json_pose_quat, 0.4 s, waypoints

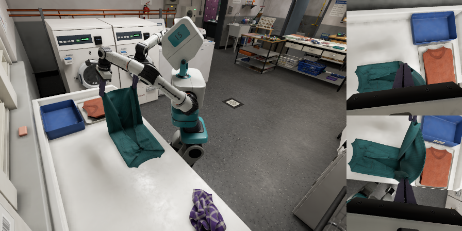R 400 -2 1174, 23 -1 -97, 55 -83 13, 3. L 583 124 1174, 24 0 -97, 55 -83 14, 2. Base. Camera 215 1140 1731, -7 -82 -57, -100 4 6
{"right": {"position": [0.400, -0.002, 1.174], "rotation": [0.037, 0.949, 0.291, 0.111], "gripper": 0.003}, "left": {"position": [0.583, 0.124, 1.174], "rotation": [0.037, 0.949, 0.293, 0.115], "gripper": 0.002}, "base": [0.000, 0.000, 0.000]}

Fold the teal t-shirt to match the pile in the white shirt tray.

{"right": {"position": [0.372, 0.040, 1.158], "rotation": [0.022, 0.953, 0.292, 0.072], "gripper": 0.001}, "left": {"position": [0.557, 0.165, 1.158], "rotation": [0.024, 0.953, 0.294, 0.068], "gripper": 0.001}}
